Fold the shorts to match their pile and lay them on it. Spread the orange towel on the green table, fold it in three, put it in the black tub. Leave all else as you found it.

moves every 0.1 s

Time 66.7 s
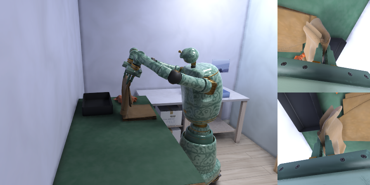C517 R469596652465592483592537511009e530573715 L478596602461592504410463480008e557572564

hold
hold
hold
hold
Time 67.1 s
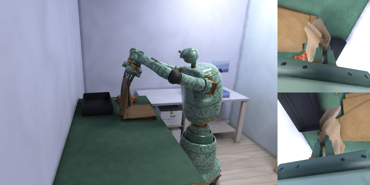C517 R470596652465592483592537511009e530573715 L478596602461592504410462480008e557572564

hold
hold
hold
hold
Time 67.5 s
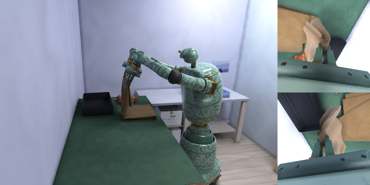C517 R470596652465592483592537511009e530573715 L478596602461592504410463480008e557572564

hold
hold
hold
hold
